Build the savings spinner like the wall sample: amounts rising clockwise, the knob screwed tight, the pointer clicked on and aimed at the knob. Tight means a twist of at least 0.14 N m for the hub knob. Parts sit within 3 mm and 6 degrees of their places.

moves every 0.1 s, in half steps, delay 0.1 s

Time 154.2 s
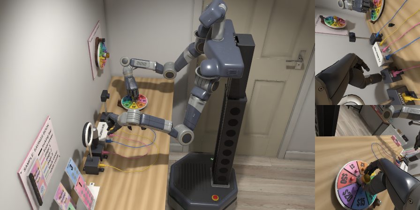C538 R463820682500600500538500408028t515525624i524568626m506569626r490540566l478539559e523784704 L436790565437577489518500402008t515470624i515437626m507456574r490460566l478460559e534788555

Rt499500500i500498499m500498499
Rt500507498i499496499m500495498r500500499l501500499
R501498502500506500500t501513496i499494498m499492497r500500497l501500497
R501498502500528500500i499493498m499493498
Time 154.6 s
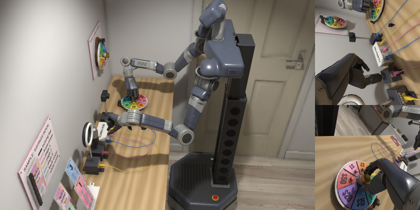C538 R463820682499600500537501407026t515526624i524566626m507568625r490540566l479539559e523784704 L436790565437577489518500402008t515470624i515437626m507456574r490460566l478460559e534788555

R503498503500552500500t501512497i499492498m500492498r500500497
R504498501500578500500m500492498r500500497l500500498e555544479
R504498501498598499500t502512497m500491497l501500498
R503500503499606502500t502514497i498492498r500500497l501501498
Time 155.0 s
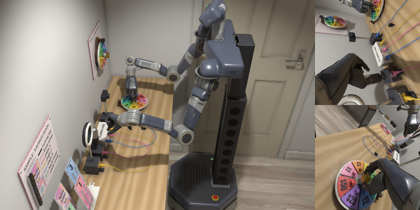C538 R463820682500600501501501400024t515527624i524565625m506567626r490540562l479539556e531790702 L436790565437577489518500402008t515470624i515437626m507456574r490460566l478460559e534788555

R503500503500606500500t503516496i498491498m500490497r500500497l500501498
R504500501500606500500t503517495i498490497m500490496l500500498
R504500501500608500500r500501497l500500498
R504500501500608500500m499489496l500501498
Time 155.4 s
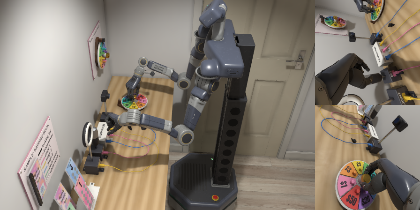C538 R463820682500600500429500429024t515528624i524566626m507568626r490540559l479540553e549799696 L436790565437577489518500402008t515470624i515437626m507456574r490460566l478460559e534788555

R504500501500606500500
R504500499500604500500
R504500499500602500500i498489497r499501499l500501499
R502500499500604500500
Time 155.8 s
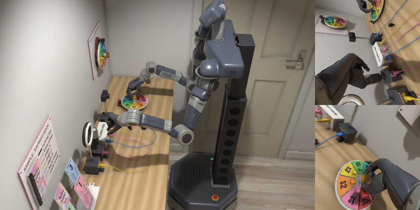C538 R463820682500600499400500501024t515528624i524566626m506567625r491541557l479541551e559802692 L436790565437577489518500402008t515470624i515437626m507456574r490460566l478460559e534788555

R502500499501606498500
R502500499501608498500
R502500499501606498500
R502498499501592498500
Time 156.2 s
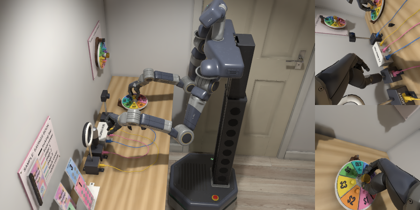C538 R463820682499600499430500572024t516528624i524566626m506567625r490542556l478542551e551800687 L436790565437577489518500402008t515470624i515437626m507456574r490460566l478460559e534788555

R502498499500574500500
R502498499500544500500
hold
hold
